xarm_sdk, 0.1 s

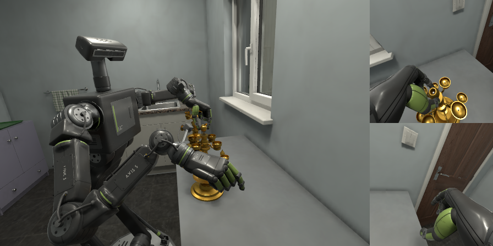R 553 -262 250, 43 16 -89, 86 -38 35, 41, tips 15 8 124, 15 85 125, 6 43 74, -10 40 66, -22 39 60. L 452 42 327, 11 -34 -93, -94 -33 1, 13, tips 15 -25 124, 15 -62 126, 6 -45 63, -10 -42 56, -22 -42 51. Base. Camera 555 -708 572, -23 93 -28, 97 22 -8
right.set_servo_cartesian([552.8, -261.8, 250.2, 158.7, -17.7, 72.7])
right.set_gripper_position(364)
right.move_thumb(14.8, 8.3, 124.4)
right.move_index(14.7, 85.4, 125.2)
right.move_middle(6.0, 43.5, 73.9)
right.move_ring(-9.8, 40.2, 65.9)
right.move_little(-21.6, 38.8, 59.5)
left.set_servo_cartesian([452.4, 42.5, 327.3, 179.6, -20.9, -70.7])
left.set_gripper_position(118)
left.move_thumb(15.3, -25.3, 124.3)
left.move_index(15.2, -62.3, 125.9)
left.move_middle(6.1, -44.9, 63.1)
left.move_ring(-10.3, -42.1, 56.0)
left.move_little(-21.5, -41.7, 51.0)
base.move(0.0, 0.0, 0.0)

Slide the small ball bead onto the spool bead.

right.set_servo_cartesian([552.7, -262.0, 250.1, 158.6, -17.6, 72.7])
right.move_thumb(14.7, 8.6, 124.4)
right.move_index(14.7, 85.6, 125.2)
right.move_middle(5.8, 43.7, 73.5)
right.move_ring(-9.8, 40.0, 65.2)
right.move_little(-21.4, 38.8, 59.6)
left.set_servo_cartesian([453.0, 42.7, 315.3, 179.6, -20.9, -70.7])
left.set_gripper_position(0)
left.move_thumb(16.2, -43.2, 119.3)
left.move_index(18.3, -43.5, 119.6)
left.move_middle(6.0, -44.9, 63.0)
left.move_ring(-10.1, -42.0, 56.5)
left.move_little(-21.0, -41.7, 50.8)
base.move(0.0, 0.1, 0.0)
